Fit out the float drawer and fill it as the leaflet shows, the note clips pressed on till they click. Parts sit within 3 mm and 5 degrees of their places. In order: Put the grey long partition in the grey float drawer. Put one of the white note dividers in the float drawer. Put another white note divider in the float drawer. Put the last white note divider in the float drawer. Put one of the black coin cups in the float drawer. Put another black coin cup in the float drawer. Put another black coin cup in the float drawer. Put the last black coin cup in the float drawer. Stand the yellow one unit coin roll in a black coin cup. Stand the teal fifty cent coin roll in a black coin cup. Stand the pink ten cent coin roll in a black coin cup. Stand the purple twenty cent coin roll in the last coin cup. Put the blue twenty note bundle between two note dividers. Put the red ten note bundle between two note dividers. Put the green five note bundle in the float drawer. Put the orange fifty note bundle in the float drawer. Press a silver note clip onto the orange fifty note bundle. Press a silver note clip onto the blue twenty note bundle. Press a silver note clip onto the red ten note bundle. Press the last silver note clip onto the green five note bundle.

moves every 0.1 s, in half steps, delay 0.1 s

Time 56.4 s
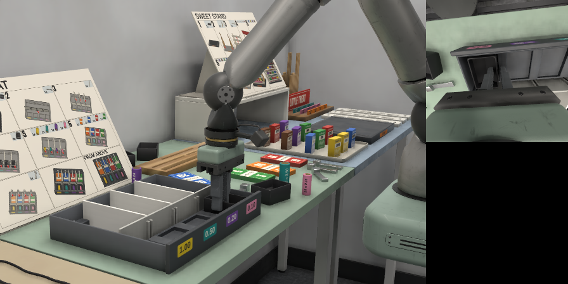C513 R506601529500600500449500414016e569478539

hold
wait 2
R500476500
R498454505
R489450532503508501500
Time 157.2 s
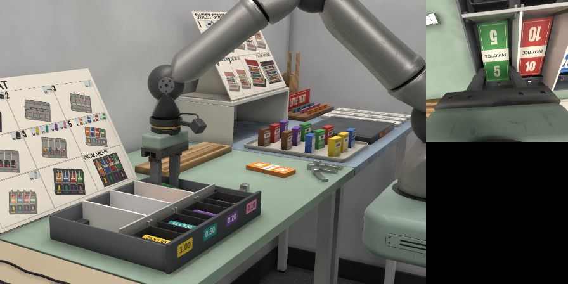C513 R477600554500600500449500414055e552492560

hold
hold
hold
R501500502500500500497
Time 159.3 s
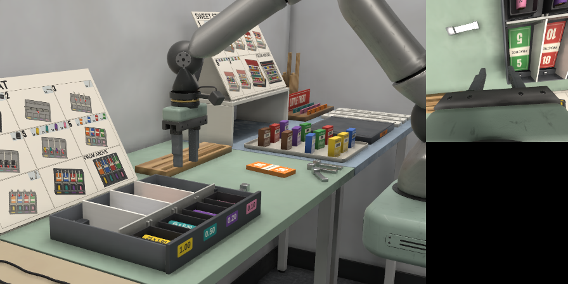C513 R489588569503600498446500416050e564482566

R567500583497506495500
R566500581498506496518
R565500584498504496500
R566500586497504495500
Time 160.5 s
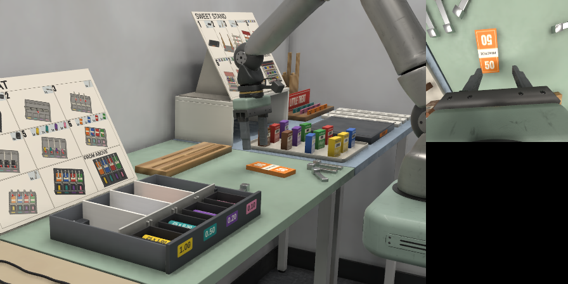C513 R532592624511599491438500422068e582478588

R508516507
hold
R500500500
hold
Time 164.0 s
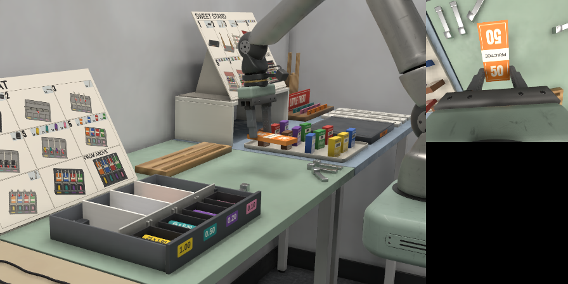C513 R534584627512599490437500422055e586475586

B500531500
B500538500
R499500498 B500533500
B500519500
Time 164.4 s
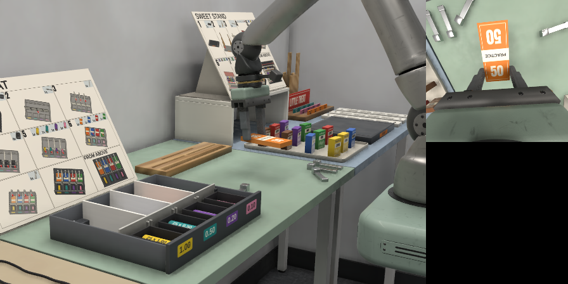C513 R528584617512599490437500422055e580475576

hold
hold
hold
hold
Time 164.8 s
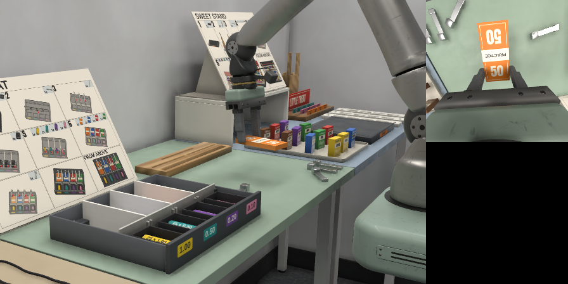C513 R526584613512599490437500422055e577475572

hold
R498498496
R486492480
R469486459501498502500
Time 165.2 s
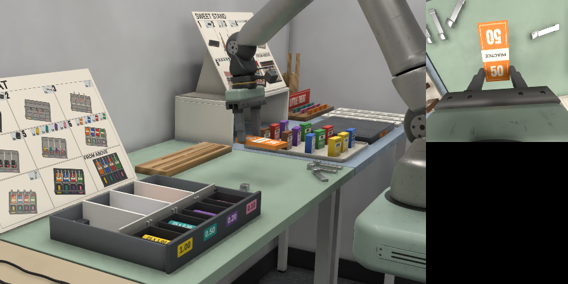C513 R526584612512599490437500422055e578475572

R452486439
R443488423501498502500
R440492418500496504500
R440494418500496504500
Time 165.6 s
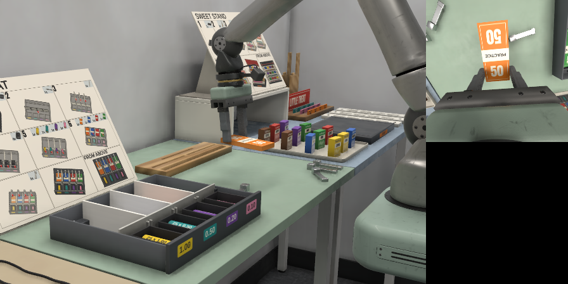C513 R515581597511599491438500421055e576474566

R440496418500496504500
R440496418
R441496420502498504500
R438498419502496504500
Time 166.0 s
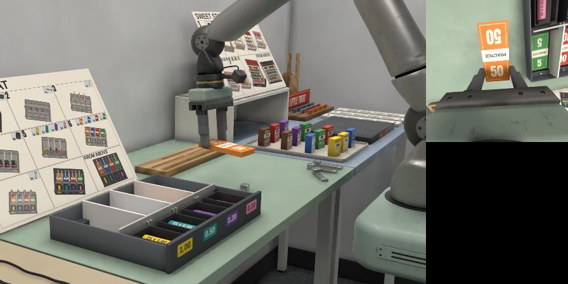C513 R501580579508599492440498420055e571475561

R438498419500496504500
R439496420
R440496418499498503500
R440496418500496504500
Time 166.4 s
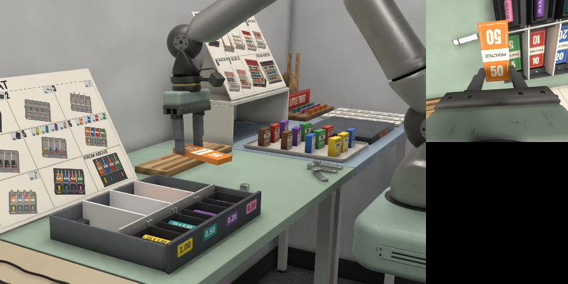C513 R488580561506600493442497419055e564477556

R440498418502496504500
R438496419502496504500
R439498420500496504500
R441498420500498504500
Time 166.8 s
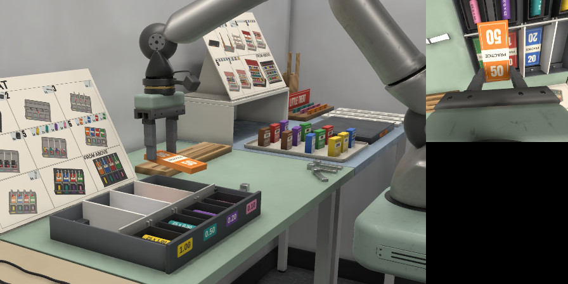C513 R474579542504600494445497417055e556482549

R440498418502498504500
R440498418502496504500
R438502419500496504500
R438506419500498504500
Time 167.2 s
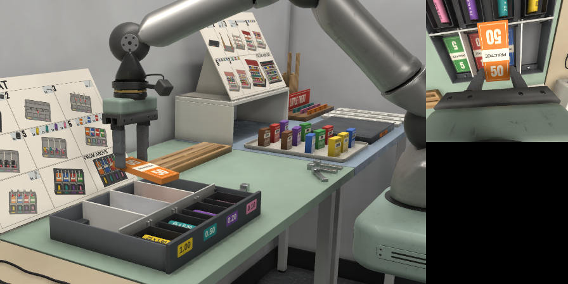C513 R461579524501600495447496415055e546490541

R441514420500498504500
R444522425500496504500
R453536440
R468548458501498502500
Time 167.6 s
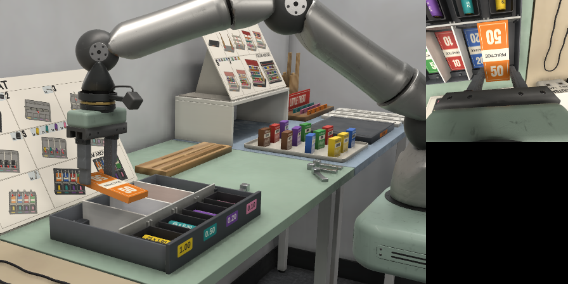C513 R449582508499600495449495414055e536502532

R485546478
R495536494
R498518501499500503500
R501506502
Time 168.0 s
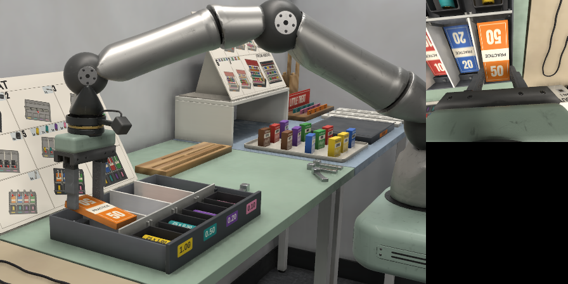C513 R445592502498600496449495414055e531511528

hold
R500500500
hold
R502502499
R503506496
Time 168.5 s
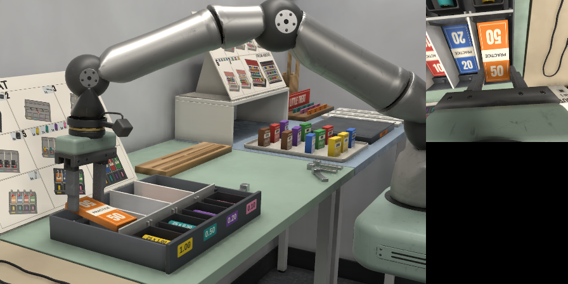C513 R445592502497600495450495414055e531510528

R505508496
R505510497
R504506500
R503504501
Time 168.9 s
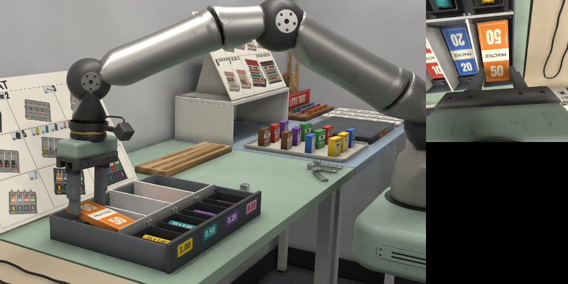C513 R446594502497600495450495414055e531510528

R501506502501500497500
R500508500503500496500
R500510500505500497500
R502510499505500497500
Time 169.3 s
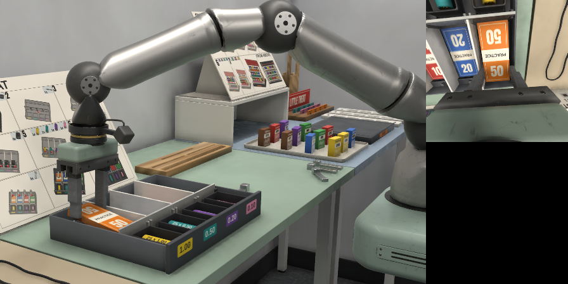C513 R446595502499600496449496414055e530511527

R500510500504500498500
R500510500504500498500
R500512500
R500512500
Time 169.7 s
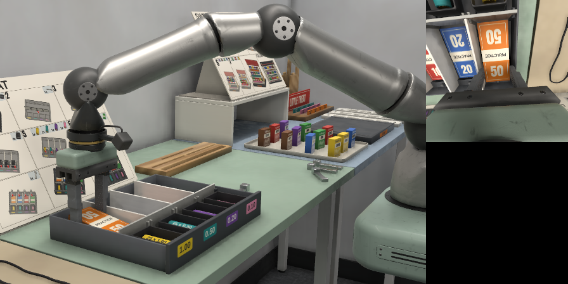C513 R446598502500600500449500414055e530513526

R500510500
R500510500
R500510500
hold
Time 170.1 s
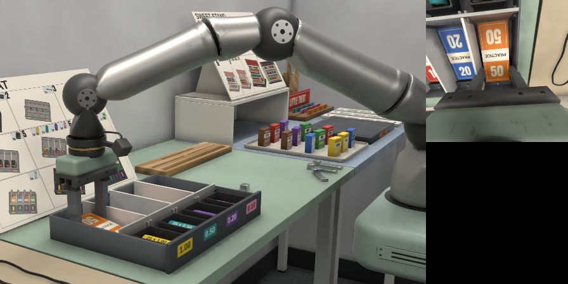C513 R446600502500600500449500414055e529514525

hold
R500500500500500500514
hold
hold
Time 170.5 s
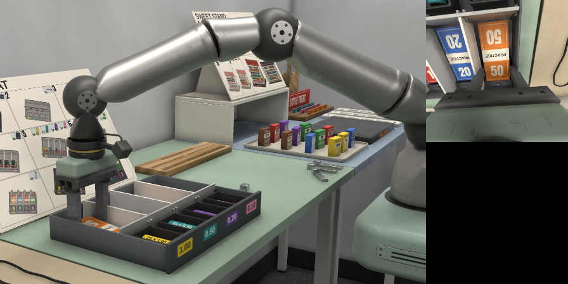C513 R446601502500600500449500414059e529515525

R499500498500500500497
hold
hold
hold
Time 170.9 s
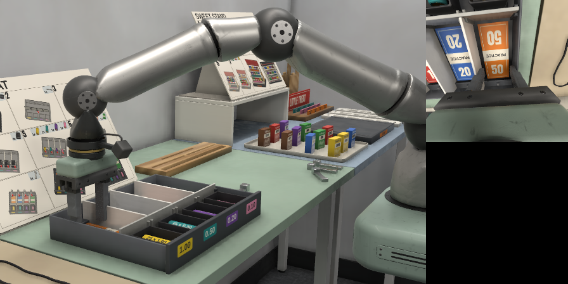C513 R446601502500600500450500414057e529515525

hold
hold
R500500500500500500493
hold
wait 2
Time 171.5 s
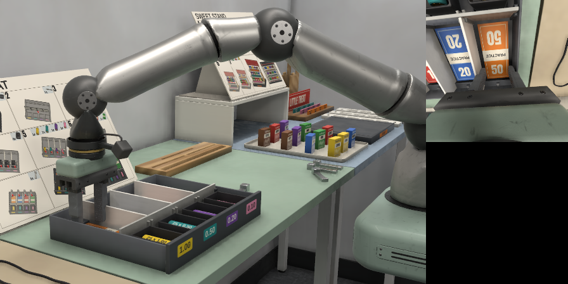C513 R446601502500600500449500414050e529515525

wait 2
R500486500
R500472500
R500464500
R504464505
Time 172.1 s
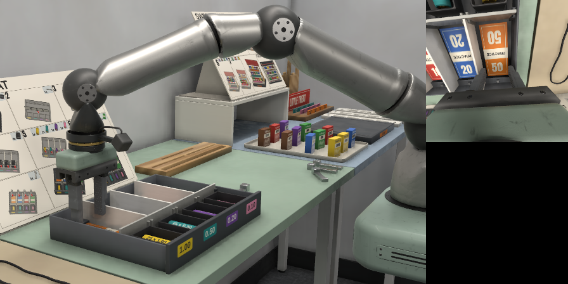C513 R446597502500600500449500414050e529513525

R526464525
R549466552
R566476568e550420549
R571488574
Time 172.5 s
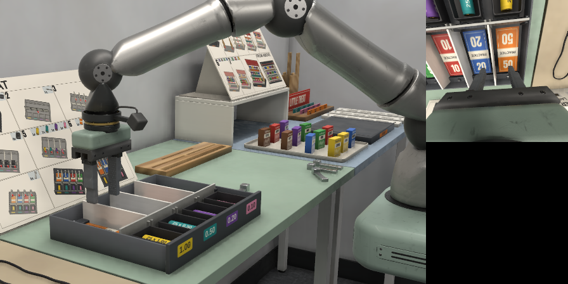C513 R454589510500600500449500414050e535503529

R572494576
R574496575
R573498578
R573500578
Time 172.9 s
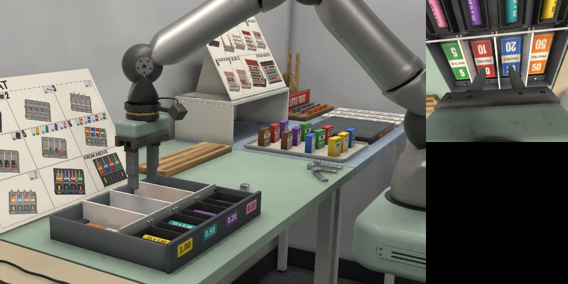C513 R470588527500600500449500414050e547488539

R572500576
R574498575
R574500575
R572500576
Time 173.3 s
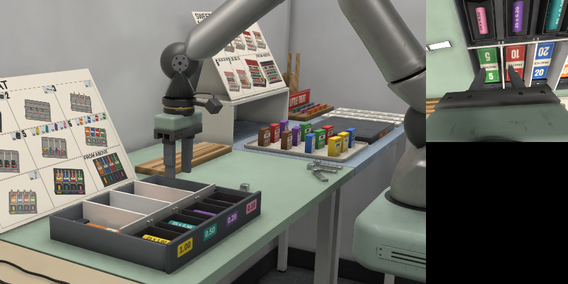C513 R487588544500600500449500414050e559479547

R572500576
R573500578
R573500578
R573500578500500500480
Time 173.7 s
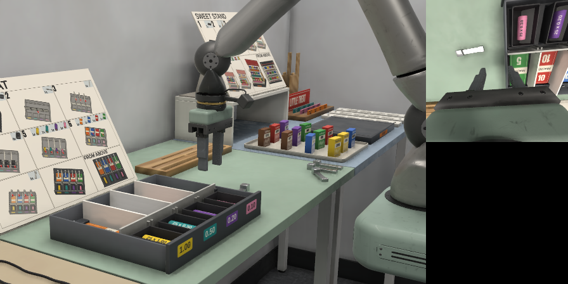C513 R503588562500600500450500414050e571473552

R574498575
R574498575
R572500576
R573500578
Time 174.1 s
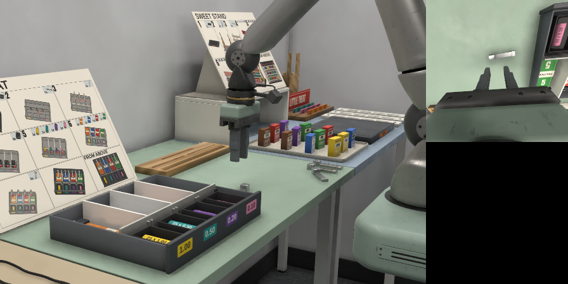C513 R520588579500600500450500414030e581469555

R575500577
R574500575
R572500576
R572500576
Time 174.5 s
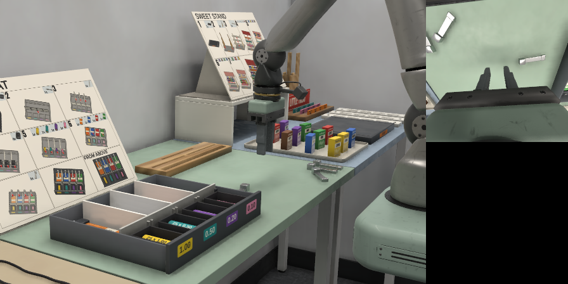C513 R536588596500600500450499414030e589467558

R573500578
R573500578
R573500578
R572502576
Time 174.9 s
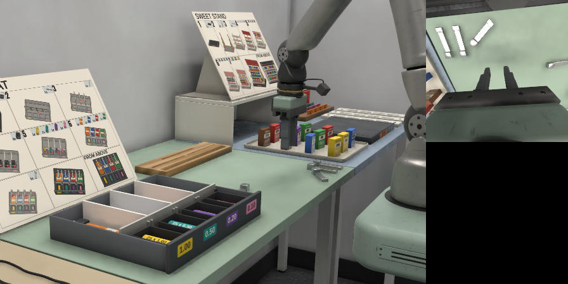C513 R552588613500600500450499414030e594467562

R571508574
R572512576
R567518570
R557526559
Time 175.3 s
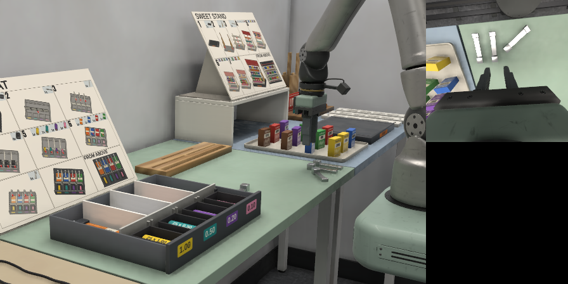C513 R569590630500600499450499414030e596469570

R536528538
R518526518
R507516505
hold
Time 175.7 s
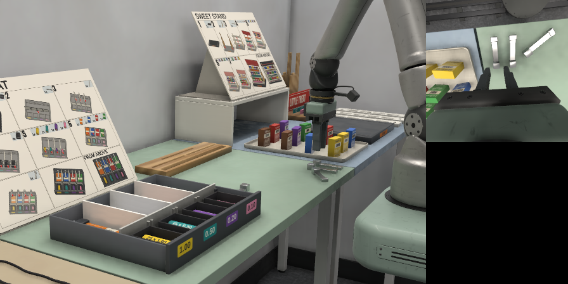C513 R575596637500600499450499414030e596472578

hold
hold
R498518501
R498538501
R498542501
